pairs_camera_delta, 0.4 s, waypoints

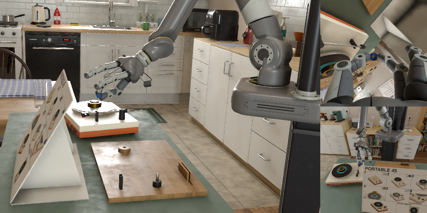R -205 -52 1524, -75 64 -15, -19 -42 -89, 18, tips 0 -22 176, 30 95 176, 0 19 178, -30 95 176. Camera 517, 6 -97 -25

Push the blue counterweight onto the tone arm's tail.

position x=+72 y=-10 z=+116 rotation rx=+11.4 ry=-17.1 rz=+9.7 grip=-15 thumb thumb_x=+0 thumb_y=+7 thumb_z=-2 index index_x=+0 index_y=+0 index_z=+0 middle middle_x=+0 middle_y=-12 middle_z=-4 ring ring_x=+0 ring_y=+0 ring_z=+0
